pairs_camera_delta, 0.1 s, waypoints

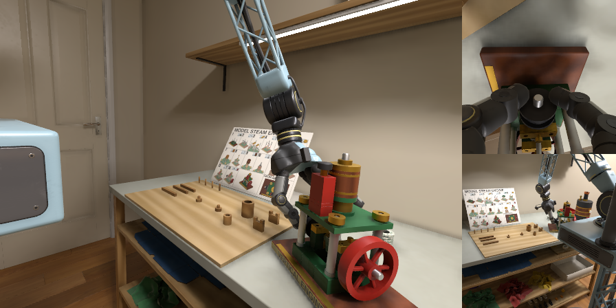R 174 146 526, 15 97 -20, 97 -10 23, 22, tips 0 -24 176, 30 122 159, 0 22 178, -30 124 157. Camera 1096, 5 -99 -15

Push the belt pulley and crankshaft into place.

position x=+0 y=-1 z=-1 rotation rx=-0.3 ry=+0.2 rz=+0.0 grip=-11 thumb thumb_x=+0 thumb_y=+6 thumb_z=+0 index index_x=+0 index_y=+4 index_z=-4 middle middle_x=+0 middle_y=-5 middle_z=+0 ring ring_x=+0 ring_y=-1 ring_z=+0
